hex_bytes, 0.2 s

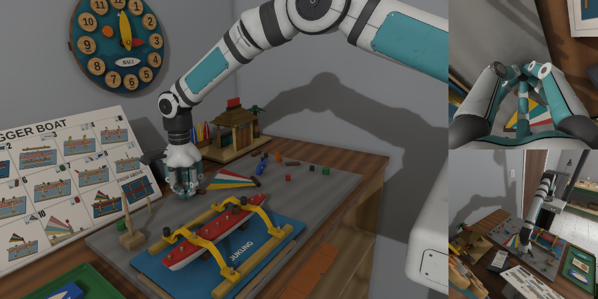R -134 397 754, 0 100 0, 50 0 87, 11, tips 0 -13 147, 12 -4 147, 8 10 147, -8 11 147, -13 -4 147. Base. Camera 432, -2 35 94, 100 6 0

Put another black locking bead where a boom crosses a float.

7FF8017ED800800800FFF8008217EC7D780C7DF7E57DD7E381C7E37DE8358077D7800800800
